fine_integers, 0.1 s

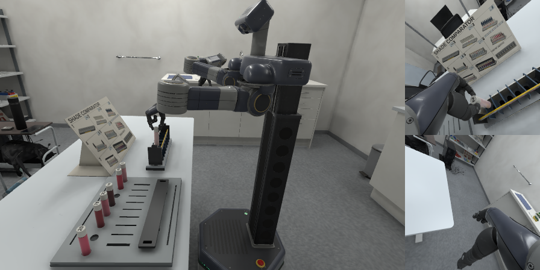R 222 -672 265, 0 0 -100, 77 -64 0, 96, tips 15 -12 123, 21 106 124, 4 106 125, -13 107 122, -28 104 102. L 473 13 191, -1 -1 -100, -100 0 1, 9, tips 16 -29 124, 16 -61 125, 7 -44 63, -10 -43 56, -22 -41 51. Base. Camera 288 955 550, -3 -92 -38, -100 2 4
22205,-67158,26512,28478,13255,31,9600,1497,-1204,12306,2111,10565,12424,395,10634,12532,-1254,10669,12162,-2814,10437,10222,47324,1284,19073,22135,-22164,0,858,1612,-2936,12423,1588,-6138,12502,687,-4450,6271,-1032,-4307,5616,-2187,-4143,5110,0,0,0

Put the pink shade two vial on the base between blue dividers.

22208,-67164,26507,28473,13254,29,9600,1492,-1200,12307,2113,10562,12425,393,10631,12533,-1256,10666,12164,-2815,10434,10224,47403,1286,18170,22092,-22120,-117,0,1665,-3909,12158,1719,-5212,12206,685,-4452,6263,-1068,-4262,5570,-2112,-4054,5172,-14,15,1
